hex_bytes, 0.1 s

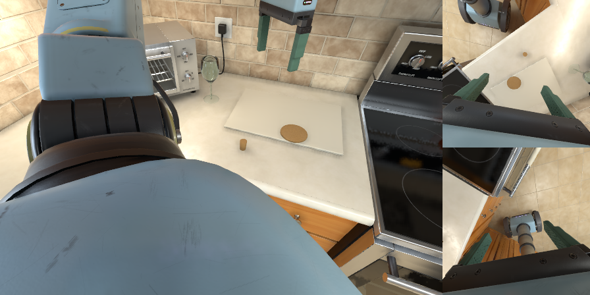R 364 257 88, 0 100 0, 41 0 -91, 110. L 123 184 473, 0 100 0, -41 0 91, 110. Camera 510, 0 71 70, 100 0 0

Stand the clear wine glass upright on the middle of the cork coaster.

8008008008008008000008128308347CF828839000
